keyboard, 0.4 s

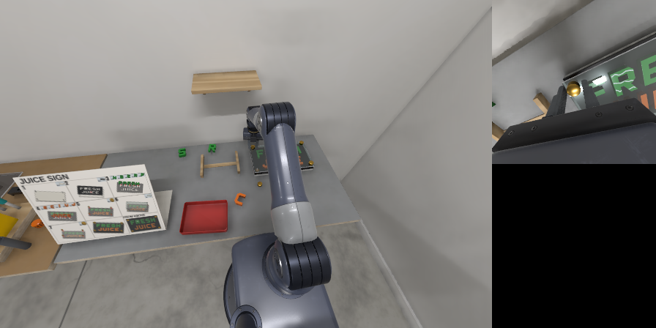R 41 693 668, 0 100 0, 100 0 -5, 32. Base. Head -8 52. Camera 749, 0 79 61, 100 0 0

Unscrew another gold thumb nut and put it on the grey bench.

> e40
